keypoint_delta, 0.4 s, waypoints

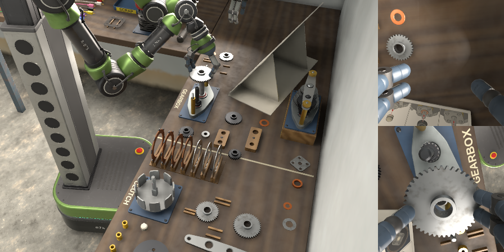R 39 901 1142, -2 100 1, -86 -2 51, 64, tips 0 -38 144, 12 44 147, -12 44 147. L 201 886 1494, 0 100 0, 50 0 87, 67, tips 0 43 145, 12 -42 147, -12 -42 147. Base. Camera 1863, -1 72 69, 100 1 0

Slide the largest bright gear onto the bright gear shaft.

R501507501488498506513500489t500534489i500470494m500469494 L500500500502500504497500496t500501500i500500500m500500500 B500500500
